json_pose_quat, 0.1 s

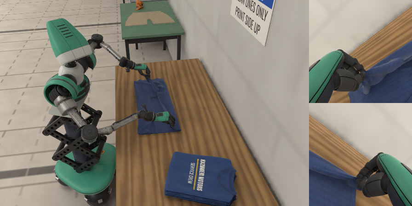R 703 -126 855, 49 13 -86, 84 20 51, 0, tips 14 46 122, 16 59 126, 3 55 125, -13 50 122, -28 52 109. L 496 332 926, 37 8 -92, -90 -20 -38, 0, tips 21 -53 120, 22 -61 127, 5 -46 121, -12 -49 122, -28 -51 109. Base. Camera 767 -1465 2019, -10 80 -60, 99 10 -3
{"right": {"position": [0.703, -0.126, 0.855], "rotation": [0.161, 0.597, 0.757, 0.210], "gripper": 0.000, "thumb": [0.014, 0.046, 0.122], "index": [0.016, 0.059, 0.126], "middle": [0.003, 0.055, 0.125], "ring": [-0.013, 0.050, 0.122], "little": [-0.028, 0.052, 0.109]}, "left": {"position": [0.496, 0.332, 0.926], "rotation": [0.152, -0.766, 0.613, -0.122], "gripper": 0.000, "thumb": [0.021, -0.053, 0.120], "index": [0.022, -0.061, 0.127], "middle": [0.005, -0.046, 0.121], "ring": [-0.012, -0.049, 0.122], "little": [-0.028, -0.051, 0.109]}, "base": [0.000, 0.000, 0.000]}

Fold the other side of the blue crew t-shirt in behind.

{"right": {"position": [0.696, -0.127, 0.845], "rotation": [0.161, 0.597, 0.757, 0.209], "thumb": [0.019, 0.073, 0.106], "index": [0.020, 0.036, 0.116], "middle": [0.005, 0.046, 0.121]}, "left": {"position": [0.479, 0.328, 0.897], "rotation": [0.150, -0.766, 0.614, -0.121], "thumb": [0.020, -0.074, 0.106], "index": [0.019, -0.035, 0.115], "middle": [0.005, -0.044, 0.120]}}
